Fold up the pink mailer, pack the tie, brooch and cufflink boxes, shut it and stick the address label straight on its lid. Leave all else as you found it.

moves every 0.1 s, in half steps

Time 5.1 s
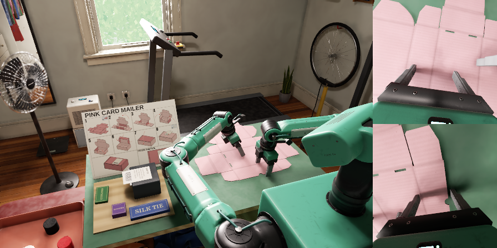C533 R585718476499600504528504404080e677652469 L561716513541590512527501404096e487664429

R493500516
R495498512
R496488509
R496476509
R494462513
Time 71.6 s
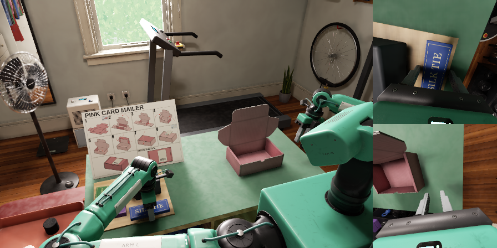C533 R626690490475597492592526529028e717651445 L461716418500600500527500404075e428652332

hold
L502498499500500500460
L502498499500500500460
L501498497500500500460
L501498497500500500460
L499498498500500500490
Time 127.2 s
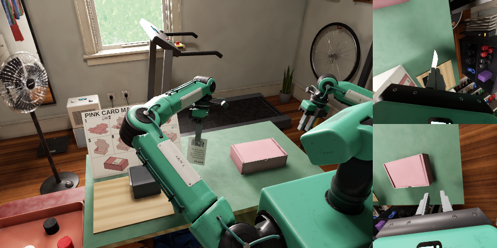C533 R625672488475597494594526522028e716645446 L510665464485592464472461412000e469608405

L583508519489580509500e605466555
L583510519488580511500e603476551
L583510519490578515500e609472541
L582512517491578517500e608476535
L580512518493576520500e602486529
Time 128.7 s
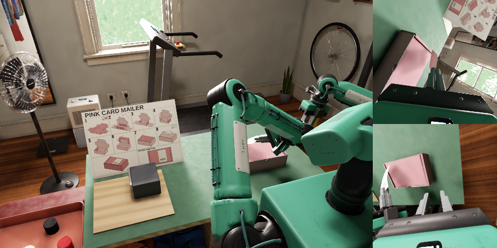C533 R625673488475597494594526522028e716645446 L573677482446550567465414536000e530597421

L572518512518574515500e497516511
L558512508516558512500e487522517
L538508506511540507500
L517504502506520503500
L505500497
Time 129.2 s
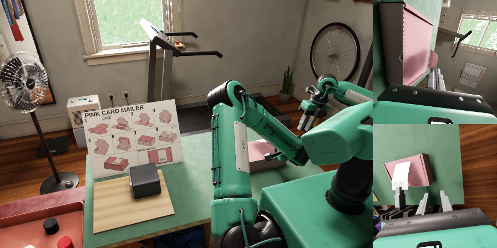C533 R625673488475597494594526522028e716645446 L586681484477537590492407536000e530599423

hold
L497498499499500498500
L497498499
hold
hold
hold
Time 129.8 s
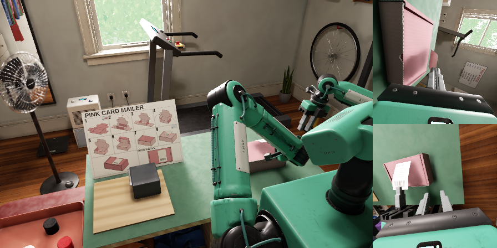C533 R625672488475597494594526522028e716645446 L587681484478538590491407537000e530599423

L496498498
L494498497
hold
hold
hold
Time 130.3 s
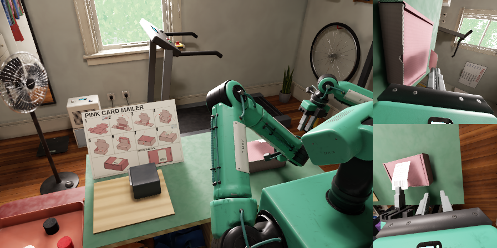C533 R625672488475597494594526522028e716645446 L586680484478538590491407537000e529599422

R479502503502500496500 L497506502
R453510511502500492500 L494514506
R416518523503500485500 L492526509502498499500e491536521
R393524532505500481500 L490532510e483554531
R381528534507498480500 L494534501505500501500e493552527
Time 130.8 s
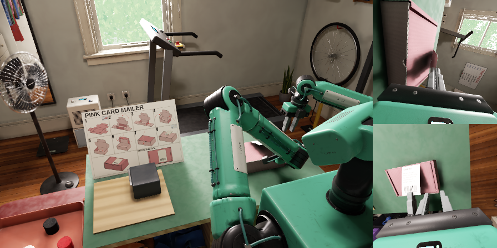C533 R607677494486599496596515523028e701643457 L585687487477537590491407536000e528605426

R386530534507498480500 L498528489508500502500e500548523
R398534527506500483500 L504528479511500503500e501556525
R410540524505500485500 L503526482513500502500e494560526
R436552516503500489500 L502528487513500502500e498562524
R461562509503500494500 L502526492511500503500e504550519
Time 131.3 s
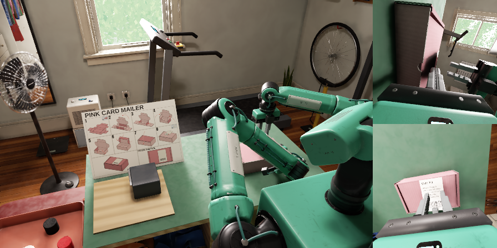C533 R585689500500600499597501524028e674642469 L585694484477528593493404527000e527619432

R485562502 L502520492508500502500
R496552498502500499500 L503512494507500500500
R500542496
R498534497 L498500497
R499524498
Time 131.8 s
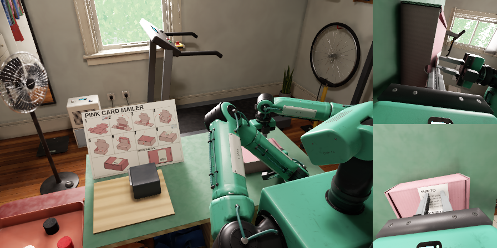C533 R584700500500600500597500524028e672648470 L586697483476524594494403523000e529623434

R499514498
R501516497
hold
hold
L497492499
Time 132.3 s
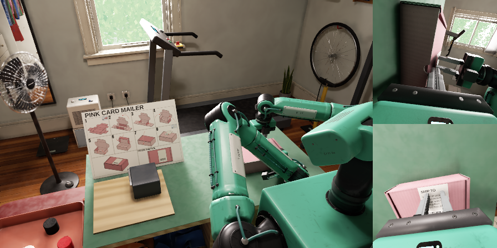C533 R584700500500600501597500524028e672648470 L586697483476524594494403523000e529623434

L497486499500500500511
L499486487
L503492468498498497508
L494488446494494490500
R499512498 L477478437488488479500
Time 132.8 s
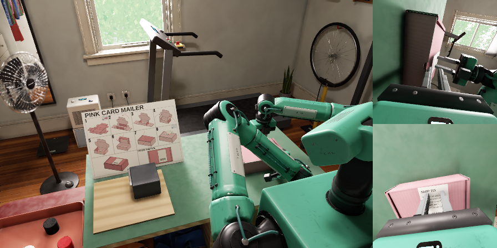C533 R584700500500600501597500524028e672648470 L585694476475527593489404525016e528622433

R499500498 L446468443480478465500
R500486496 L424462449473470453510
R503478482 L409456455472466447500
R506476466 L408454456471466445509
R509492460 L410452457469466446500
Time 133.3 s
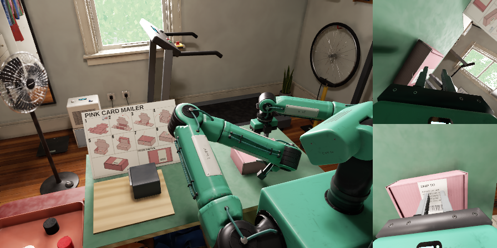C533 R585698498500600500597500524028e673647470 L568685465471556578448423537035e498621428

R508508465 L412452461469466446509
R505522476 L413454462469464446500
R503528489 L417456465470466448510
R500520496 L435464471476474458500
L454474480483482471506
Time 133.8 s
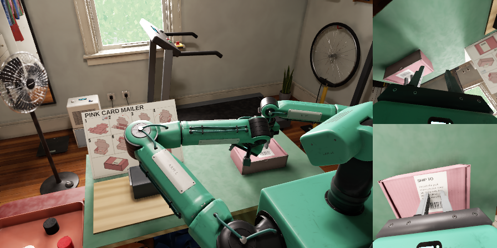C533 R586701493500600501597500524028e676649469 L547674455486584552411466531060e465626412

R501498497 L478488490491490484500
R501486495
R505478481
R508478463
R511492452
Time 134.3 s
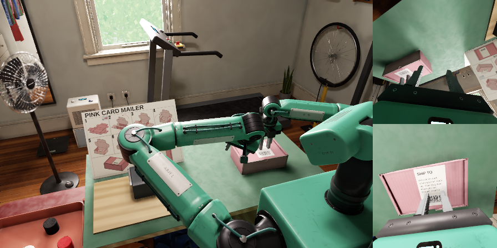C533 R587698488500600500597500524028e677647469 L545673454488586549409471529060e461627408

R511508455e518498494
R507524473
R503530489
R500522496
hold
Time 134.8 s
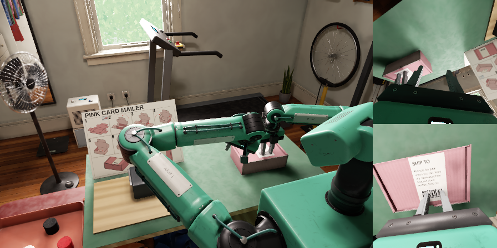C533 R588701483500600501597500524028e680648468 L545673454488586549409471529060e461627408

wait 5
L500500500
hold
hold
L500498500
hold
R501510497
R501488497
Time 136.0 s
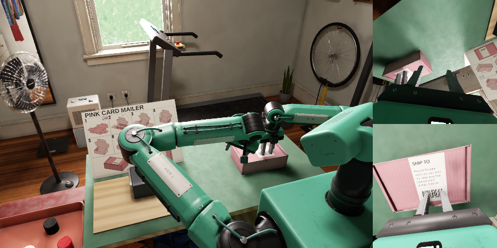C533 R588701483500600501597500524028e680648468 L545673454488586549409471529060e461627408

R508460498498500501500
R538432501497500506500
R572420505496500514507
R603422510497500518500
R618430513495500519518
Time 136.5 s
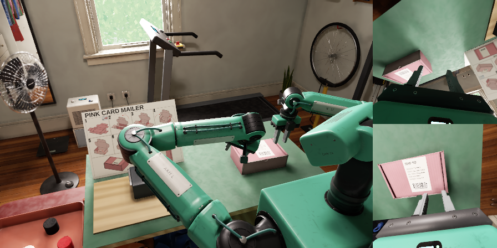C533 R604684485490599498597510524045e694645461 L545673454488586549409471529060e461627408

R625436513494500522500e615502427
R621440513494500522523e602502425
R596452509496500516500e575500438
R564468507497498511500e542504462
R530484504498498504500
